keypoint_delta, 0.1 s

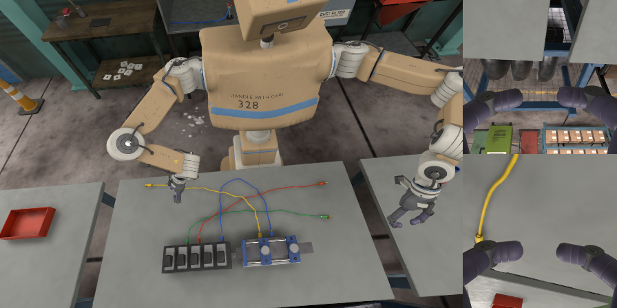R -316 883 322, -45 89 -10, 38 9 -92, 28, tips 0 -23 130, 0 22 130. L 499 706 136, 8 90 -43, 98 0 18, 29, tips 0 23 130, 0 -22 131. Base. Camera 963, -5 86 50, 100 6 0

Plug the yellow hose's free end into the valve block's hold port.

R453506526511502520486498522t500500499i500500500 L500500500495500499504500501t500500500i500500500 B500500500
